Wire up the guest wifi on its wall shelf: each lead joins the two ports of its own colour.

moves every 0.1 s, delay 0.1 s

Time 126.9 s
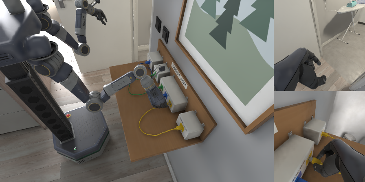C550 R541679377546588509529495405005t516531624i516558625m507545562r490543556l478542551e443674377 L438653561547588495491500400020t514478624i515429625m507457574r490460566l478461559e400672495

R503499501500503500500
R503499501500504500500
R502499502t502510498i502490497
Rt503512497i502488496
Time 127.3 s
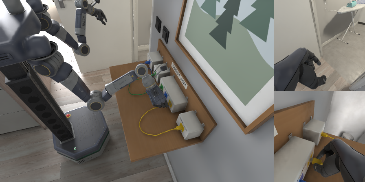C550 R541679377546588507525495403005t515532624i516558625m507545562r490543556l478542551e445673378 L438653561547588495491500400020t514478624i515429625m507457574r490460566l478461559e400672495

Rt503514496i502486495
R501500500t503515495i503484494
Rt504521493i504479491
R503500502501503500500t505530487i506469484m500500501
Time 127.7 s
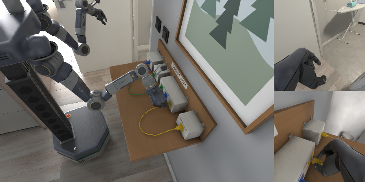C550 R542679377546588507525495403004t515533624i516558625m507545562r490543556l478542551e445673378 L438653561547588495491500400020t514478624i515429625m507457574r490460566l478461559e400672495

R504500503501507500500t505531486i506468483
R505500504500508500500t506532485i507467482
R506500505500507499500e512492503
R508500505500506499500
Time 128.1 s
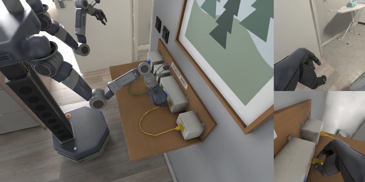C550 R543679378546588502514495401002t513534623i516558625m507545563r490543556l478542551e449671380 L438653561547588495490500400020t514478624i515429625m507457574r490460566l478461559e400672495

R508501505500505499500
R508500506
R509499506t511530486m499500499
R508500506500499500500t508530486
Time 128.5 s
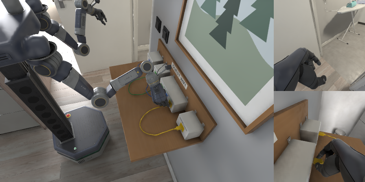C550 R544679378547588500509495400002t511535623i516559626m507545563r490543556l478542551e451669381 L438653561547588495490500400020t514478624i515429625m507457574r490460566l478461559e400672495

R506501506
hold
R505500506
hold
hold
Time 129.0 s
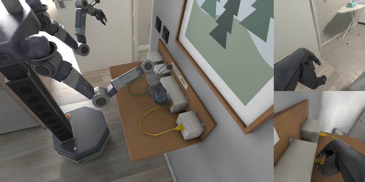C550 R545679379546589499508495400001t510536622i516559626m506545562r490543556l478542551e452668381 L438653561547588496490500400020t514478624i515429625m507457574r490460566l478461559e400672495

R501500503501495499500t509525489i506468484
R498501500501491499500t509522491i506471486
R496500499500491499500t508521493i505473488
R496500498500493499500t506520493i505475489
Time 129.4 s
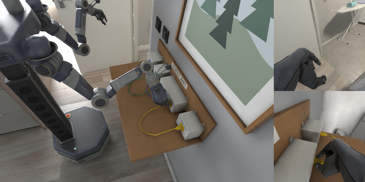C550 R544679378547588503515495401002t512535623i516559626m506545562r490543556l478542551e449671380 L438653561547588495491500400020t514478624i515429625m507457574r490460566l478461559e400672495

R496500499500496500500t505519493i505476490
Rt504519493i504477490
Rt503519493i504478491
hold
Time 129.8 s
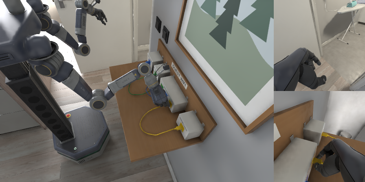C550 R544679378547588505520495402003t513534623i516559626m506545562r490543556l478542551e448671379 L438653561547588496491500400020t514478624i515429625m507457574r490460566l478461559e400672495

R499499500t501516494i500480492
Rt499518493i497479490
Rt499510497i497488495
Rt501500500i503499500
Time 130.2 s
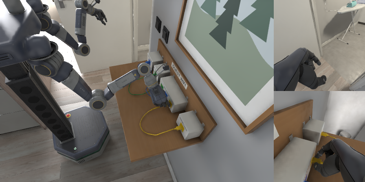C550 R544679378547588505520495402003t514533623i516558626m506545562r490543556l478542551e448671379 L438653561547588495491500400020t514478624i515429625m507457574r490460566l478461559e400672495

Rt503499500i506502501
Rt502498500i504503500
Rt501497500i502503500
Rt500492500i500508500m500499503r500499502l500499501
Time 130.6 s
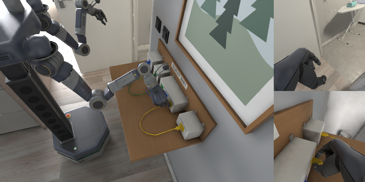C550 R543679378547588505520495402007t516531624i521561626m506545562r490543556l478542551e447672379 L438653561547588495491500400020t514478624i515429625m507457574r490460566l478461559e400672495

Rt500491501i497510500m500499507r500500504l501498504
Rt499494500m500499509r500499504l500499503
Ri496504499r500497504l501498505
Ri496501499m500500505r500497504l500500503
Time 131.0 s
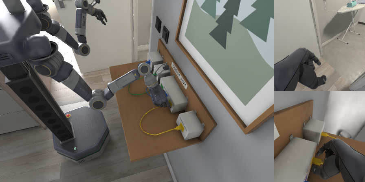C550 R543679378547588505520495402019t516523624i520571626m506543569r490543559l478541554e447671379 L438653561547588495491500400020t514478624i515429625m507457574r490460566l478461559e400672495

Rr500499505l500500503
R499497500l500500502
R497491499r500500502
R493482498r500500501
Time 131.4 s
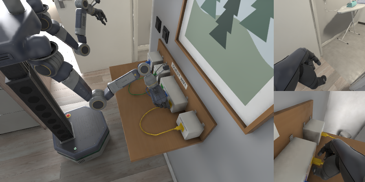C550 R543679378547588505520495402020t515523624i516572625m506543574r490540565l478540558e448671379 L438653561547588495491500400020t514478624i515429625m507457574r490460566l478461559e400672495

R488473497m500500501l501500501
R483467495i499499500
R478467494l501499501
R473469492
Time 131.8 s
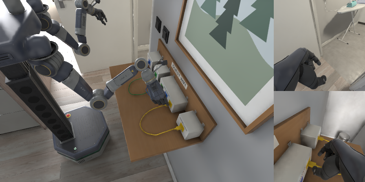C550 R539668377547588505520495402020t515523624i515572625m506543574r490540566l479540559e449670378 L438653561547588495491500400020t514478624i515429625m507457574r490460566l478461559e400672495

R472473492e500500493
R473479492
R476483493
R480486495
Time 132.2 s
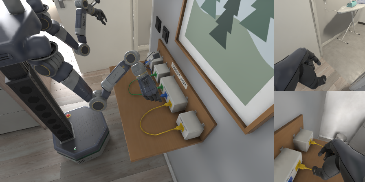C550 R526656373547588505520495402020t515523624i515572625m506543574r490540566l479539560e448671376 L438653561547588495491500400020t514478624i515429625m507457574r490460566l478461559e400672495

R486491497
hold
R498499499
hold
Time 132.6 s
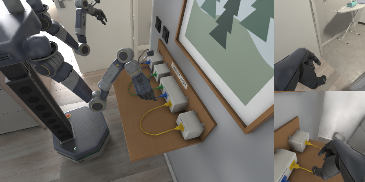C550 R522653372547588505520495402020t515523624i515572625m506543574r490540566l479539560e448671376 L438653561547588495491500400020t514478624i515429625m507457574r490460566l478461559e400672495

hold
hold
hold
hold
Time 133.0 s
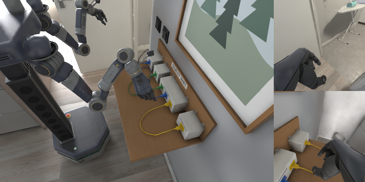C550 R522653372547588505520495402020t515523624i515572625m506543574r490540566l479539560e448671376 L438653561547588495491500400020t514478624i515429625m507457574r490460566l478461559e400672495

hold
hold
hold
hold
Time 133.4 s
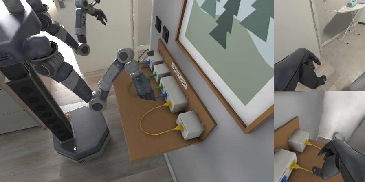C550 R522653372547588505520495402020t515523624i515572625m506543574r490540566l479539560e448671376 L438653561547588495491500400020t514478624i515429625m507457574r490460566l478461559e400672495

done
